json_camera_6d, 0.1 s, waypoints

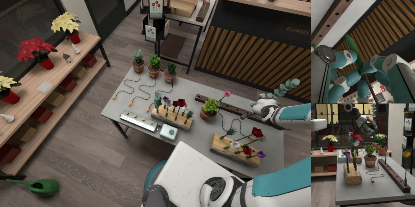R 556 9 733, 44 -18 88, 41 -83 -38, 41, tips 0 -29 147, 12 -3 143, 17 23 147, -17 23 147, -12 -2 143. Base. Camera 993, 0 -47 -88
{"arm": {"position": [0.556, 0.009, 0.733], "rotation": [-0.802, -0.523, 0.288, 0.407, -0.832, -0.377], "gripper": 0.041, "thumb": [0.000, -0.029, 0.147], "index": [0.012, -0.003, 0.143], "middle": [0.017, 0.023, 0.147], "ring": [-0.017, 0.023, 0.147], "little": [-0.012, -0.002, 0.143]}, "base": [0.000, 0.000, 0.000]}

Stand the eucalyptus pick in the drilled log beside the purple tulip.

{"arm": {"position": [0.579, 0.026, 0.713], "rotation": [-0.788, -0.537, 0.302, 0.417, -0.826, -0.379], "gripper": 0.040, "thumb": [0.000, -0.029, 0.147], "index": [0.004, -0.002, 0.138], "middle": [0.017, 0.023, 0.147], "ring": [-0.017, 0.023, 0.147], "little": [-0.004, -0.002, 0.139]}, "base": [0.000, 0.000, 0.000]}
